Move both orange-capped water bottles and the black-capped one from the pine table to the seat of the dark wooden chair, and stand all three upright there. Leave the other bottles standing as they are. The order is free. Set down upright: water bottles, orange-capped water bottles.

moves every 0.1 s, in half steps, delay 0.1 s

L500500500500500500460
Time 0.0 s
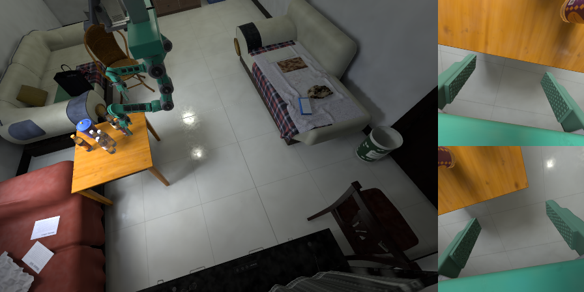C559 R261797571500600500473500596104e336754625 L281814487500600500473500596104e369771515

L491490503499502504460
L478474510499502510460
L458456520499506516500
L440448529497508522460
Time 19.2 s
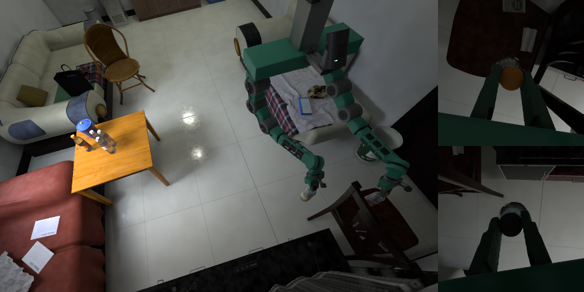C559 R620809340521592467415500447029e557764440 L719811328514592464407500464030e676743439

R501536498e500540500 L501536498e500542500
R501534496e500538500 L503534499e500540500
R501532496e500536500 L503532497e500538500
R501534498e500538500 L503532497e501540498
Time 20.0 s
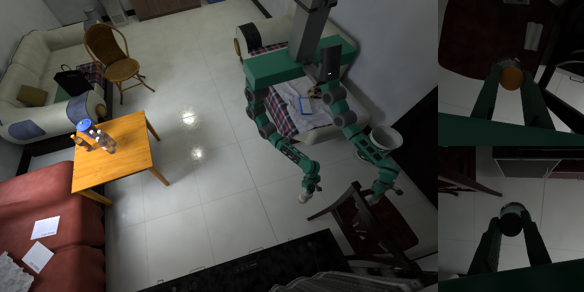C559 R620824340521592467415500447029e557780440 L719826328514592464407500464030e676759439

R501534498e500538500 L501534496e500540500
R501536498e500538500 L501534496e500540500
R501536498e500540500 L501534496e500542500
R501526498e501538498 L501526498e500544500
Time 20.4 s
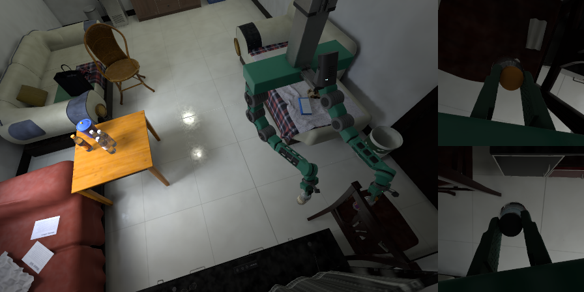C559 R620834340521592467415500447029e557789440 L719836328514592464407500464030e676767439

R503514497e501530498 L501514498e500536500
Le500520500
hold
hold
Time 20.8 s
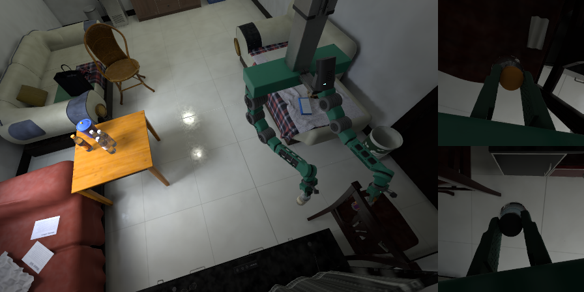C559 R620837340521592467415500447029e558795440 L719839328514592464407500464030e676774439

R498498499
hold
hold
L503500499501500498528
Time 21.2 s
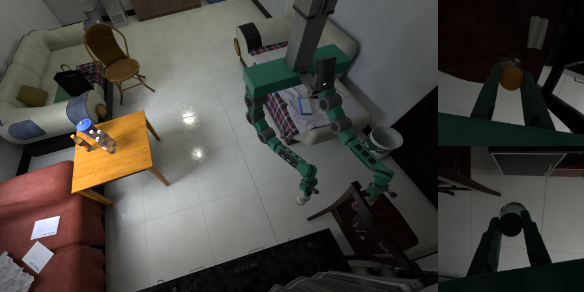C559 R620837340521592467415500447029e557795440 L719838328514592463407499464030e676774439

L503502499
hold
hold
hold
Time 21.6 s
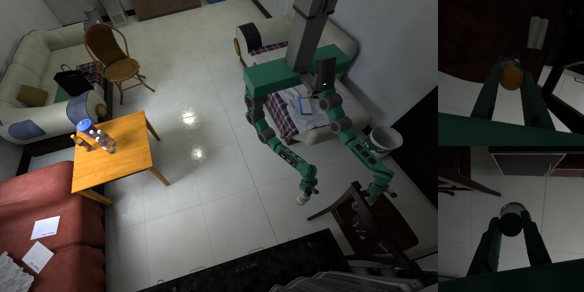C559 R620837340521592467415500447029e557795440 L719838328514592464407500464030e676774439

L501500498
hold
R498496499 L498498499
R493492502 L497488503
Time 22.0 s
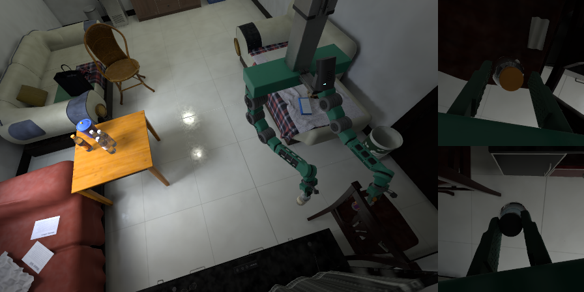C559 R620837340521592467415500447029e558795440 L719838328514592464407500464056e676774439

R481486507500502500500 L497474510
R465478512500506500500 L495452517
R453470517500506500500 L489440528
R440464523500508500500 L483424541
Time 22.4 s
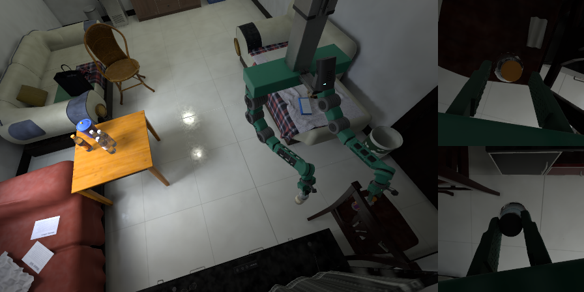C559 R615834342520592466414500449029e556796442 L718832330515592464407500464058e675778441

R435456528500508500500 L477418554
R432454531500510500500 L473418561502502501500
R429454532500510500500 L471418564
R431456533500510500500 L470422568
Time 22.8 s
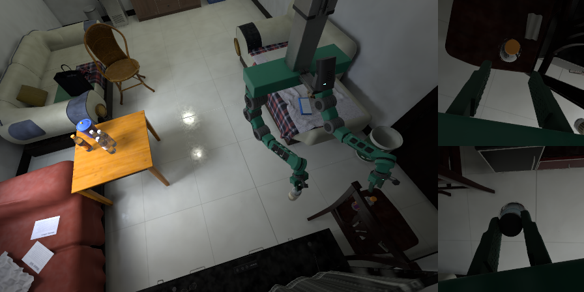C559 R604827347519592466412500453029e550797448 L714817340514592463407500464058e673786448

R434454536499510502500 L470424570
R439458535499508502500 L471432566
R446462533500508500500 L475438559
R458468527500506500500 L479450546
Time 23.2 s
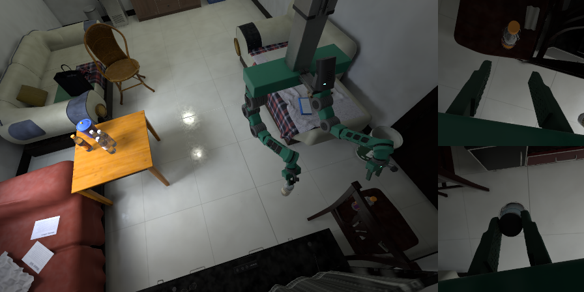C559 R589818355516592464409500460029e545798456 L708801355514592463406500465058e670791453

R469474518500506500500 L483464533500502500500
R485486508 L493482517
hold
hold
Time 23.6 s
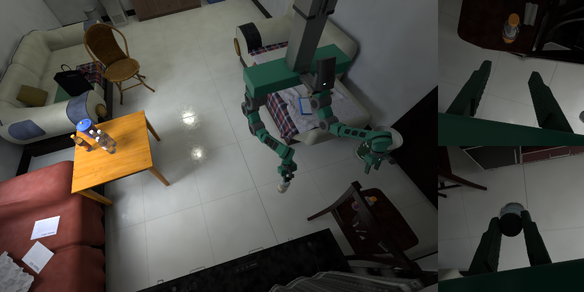C559 R583814358515592464407500463029e542798459 L705794361514592463406500465058e669792456

L501500498
hold
hold
hold
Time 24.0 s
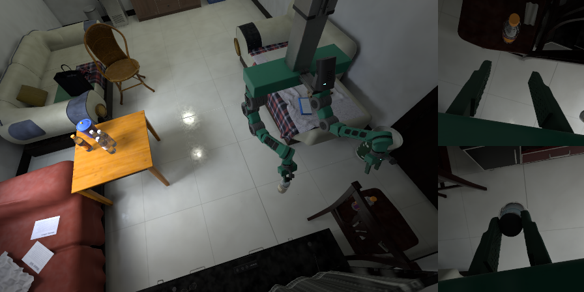C559 R583814358515592464407500463029e543798459 L705794361514592463406500465058e669792456

R500496500 L497502501
hold
hold
hold
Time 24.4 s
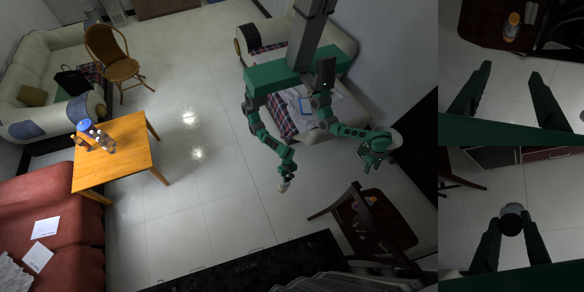C559 R583814358515592464407500463029e542798459 L705795362514592463406500465058e669792456

hold
B500501502
B502504509
B505509519
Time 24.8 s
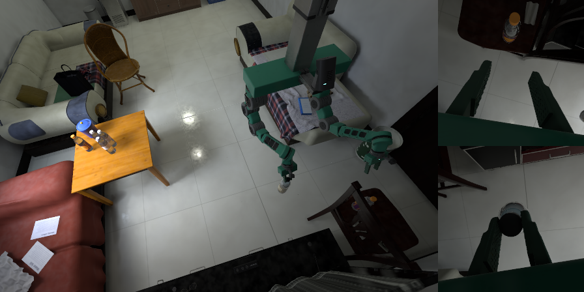C559 R584814358515592464407500462029e543798459 L705795362514592463406500465058e669792456

B507514531
B509519542
B511523552
B513528562
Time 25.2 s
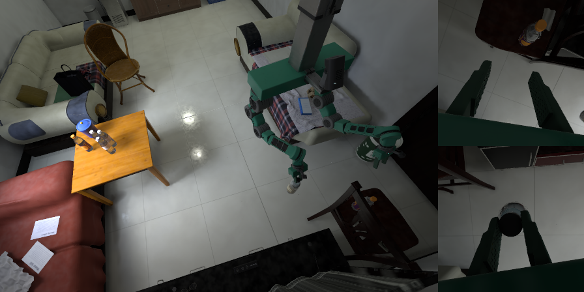C559 R604814356518592465412500453029e551798454 L724795372518592465410500456058e677792462

B515531569
B516533574
B516535578
B516536580
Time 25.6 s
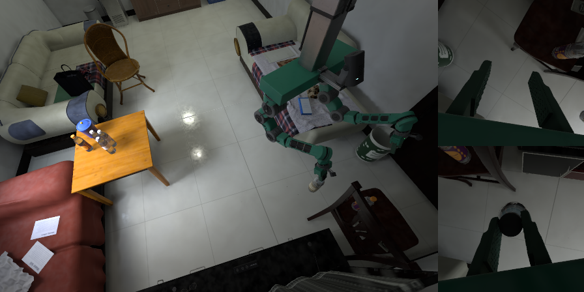C559 R646814359525592470423500436029e573798445 L760794400525592469421500438058e695792477

B516536580
B516536579
B516534576
B515532570
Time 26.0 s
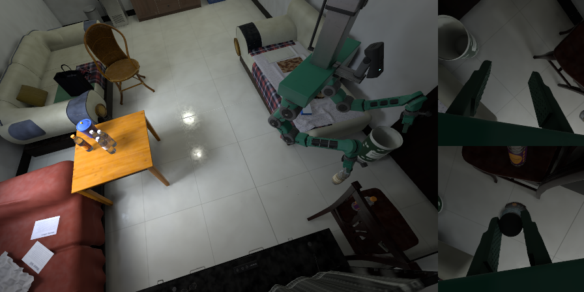C559 R692814374531592477440500420029e600798439 L793794440531592476438500422058e712792499

B514529565
B512525557
B510521548
B508517538
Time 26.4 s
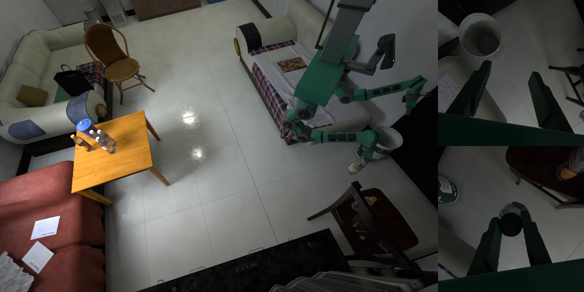C559 R724814392535592483456500410029e624798440 L812794476535592482453500412058e721792520

B506512527
B504506515
hold
hold
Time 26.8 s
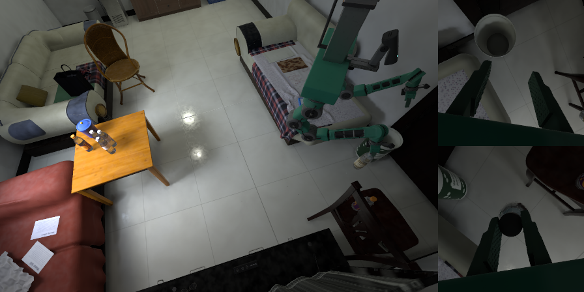C559 R736814401536592485462500407029e634798441 L817794490536592484460500409058e724792530

hold
hold
hold
hold
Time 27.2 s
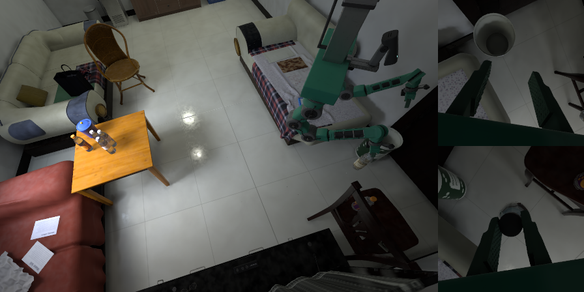C559 R735814400536592485462500408029e633798441 L817795489536592484459500409058e724792530

hold
hold
hold
hold
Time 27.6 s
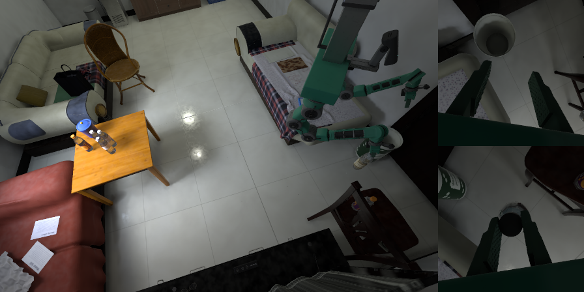C559 R735814400536592485462500408029e634798441 L817795489536592484459500409058e724792530

R509496478500504500500
R519496454500508500500
R529494429498512499500
R533494416498512499500
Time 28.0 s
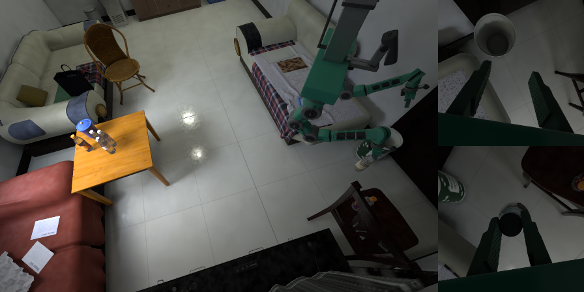C559 R737814394535592484459500409029e636797440 L817795489536592484459500409058e724792530

R533496401500514500500
R530496392500516500500
R526496384499518497500
R522498383498518499500
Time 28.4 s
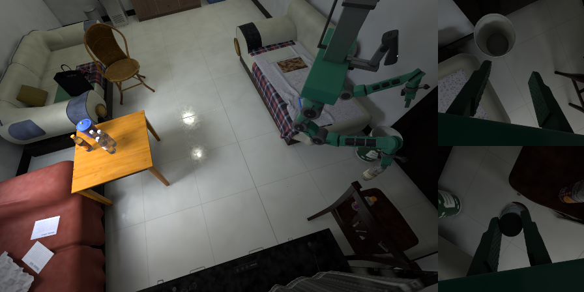C559 R744814374533592481449500414029e647794432 L817795489536592484459500409058e724792530

R517502386498516499500
R513504385498516499500
R507508385498516499500
R503512384500516500500
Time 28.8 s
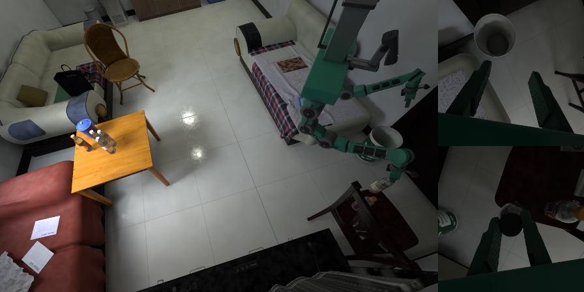C559 R747816351531592477440500420029e656789421 L817794489536592484459500409058e724792530

R497518384500516500500
R494522385498516499500
R491532390498514499500
R488544400498512499500
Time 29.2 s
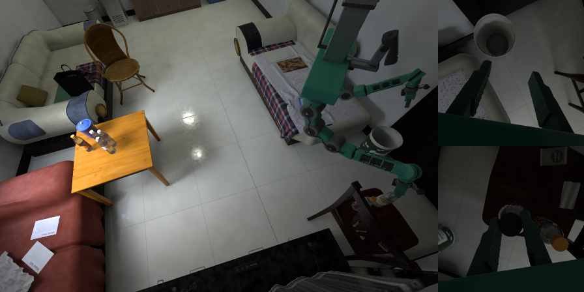C559 R747820328528592473431500427029e661782409 L817794489536592484459500409058e724792530

R487556421499510497500
R492560445499508497500
R494558471
R499550489500502500500
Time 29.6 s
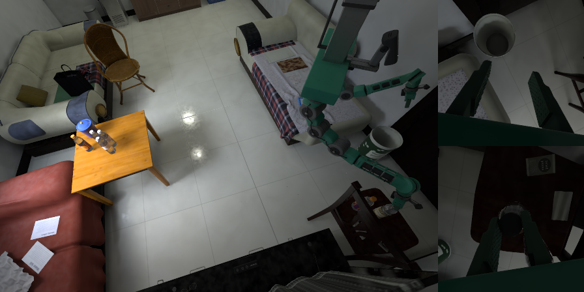C559 R745832313527592471427500432029e663778401 L817795489536592484459500409058e724792530

R501534498
R502518501
hold
R501502498
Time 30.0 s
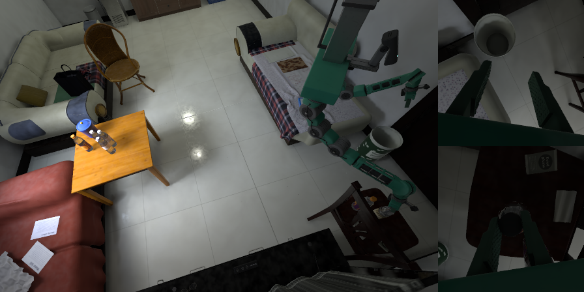C559 R745838312527592471426500432029e664779400 L817795489536592484459500409058e724792530

hold
hold
R500504500500500500528
hold
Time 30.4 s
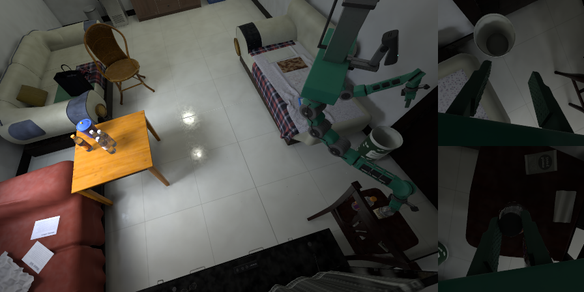C559 R745838312526592471427500432029e664779400 L817795489536592484459500409058e724792530

hold
hold
hold
hold
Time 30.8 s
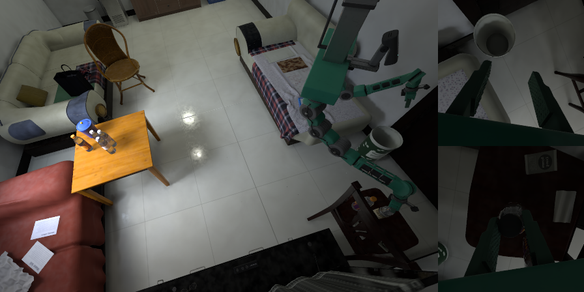C559 R745839312526592471427500432036e664778400 L817795489536592484459500409058e724792530

R500498500
R500496500
R497486503
R493472508
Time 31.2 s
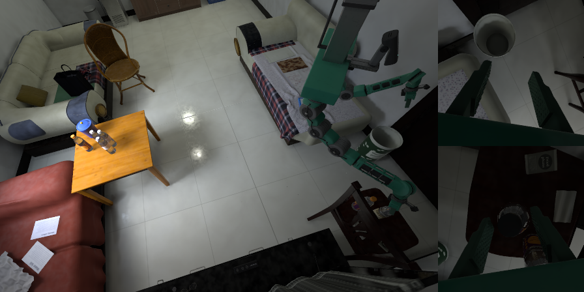C559 R745838312526592471427500432057e664779400 L817794489536592484459500409058e724792530

R486450517
R479434521
R473414525
R469400526e483492515 Le500502500
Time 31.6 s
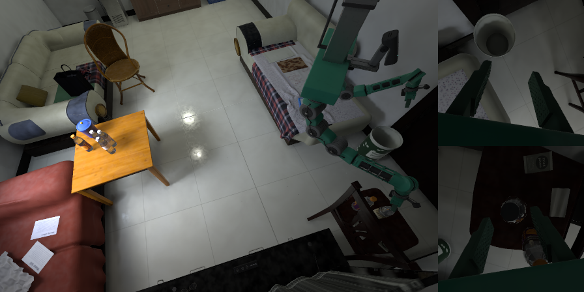C559 R741827316527592471427500432057e661781402 L817794489536592484459500409058e724792530

R465394525
R462392522502502501500
R459394518502504501500
R457392516500504500500
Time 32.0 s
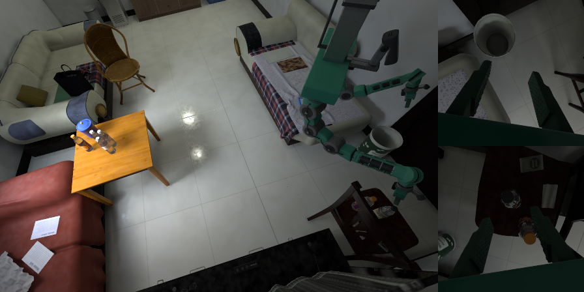C559 R734806320527592471426500433057e658779405 L817794489536592484459500409058e724792530

R453394510499506502500
R450394505501506503500
R448396500502508501500
R443396495502508501500
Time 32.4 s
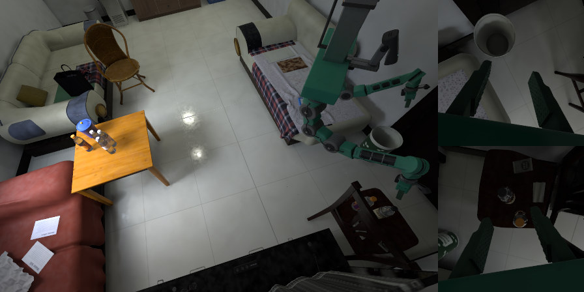C559 R725784322525592470423500436057e656774405 L817794489536592484459500409058e724792530

R438402489502510501500
R436404484500510500500e484442484 Le500502500
R433408479500512500500
R428412475499514502500
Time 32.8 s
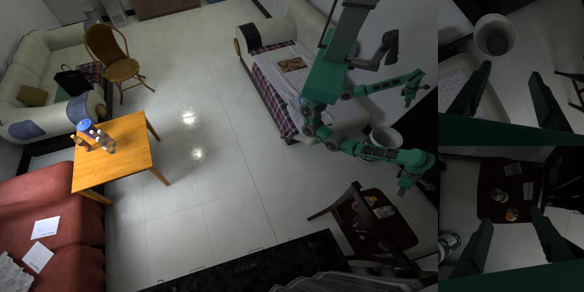C559 R712764320524592468419500441057e654765401 L817795489536592484459500409058e724792530

R422418467501516503500
R421422465502516501500
R416426461500518500500
R413432458500518500500e470442482 Le500502500
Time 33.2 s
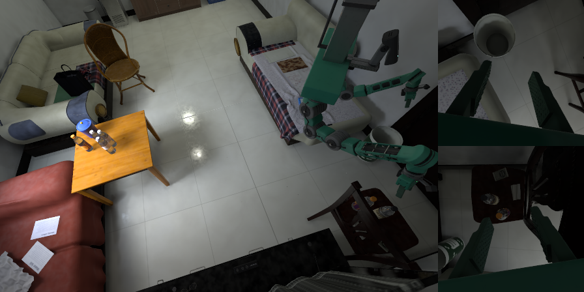C559 R698750314520592467414500449057e650753397 L817794489536592484459500409058e724792530

R418446460500516500500e469442486 Le500504500
R423452463500516500500
R438464472500514500500
R454474479500510500500
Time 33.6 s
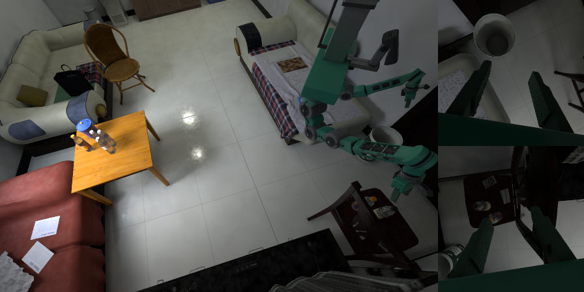C559 R680736305516592465408501461057e643741393 L817795489536592484459500409058e725793530

R476488490
hold
R500500500
hold
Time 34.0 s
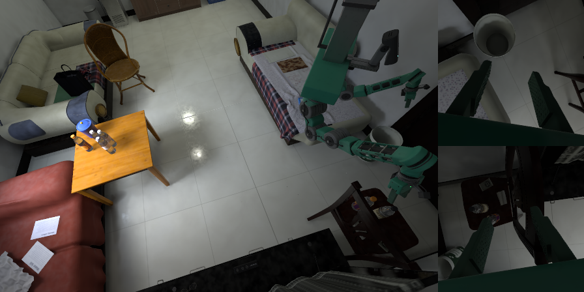C559 R675734303515592464407501464057e641739392 L817794489536592484459500409058e725793529

hold
B499499499
B498497498
B495493495
B492489493
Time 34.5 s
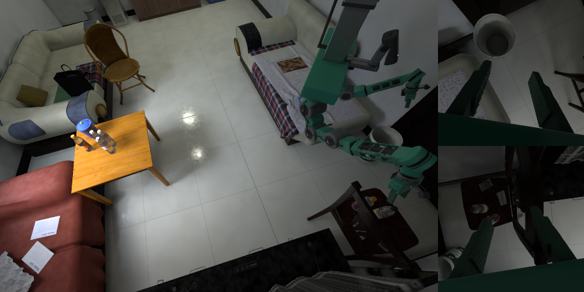C559 R675734303515592464407501464057e640739391 L817794489536592484459500409058e724793529

B489485490
B487482488
B484479485
B481476482
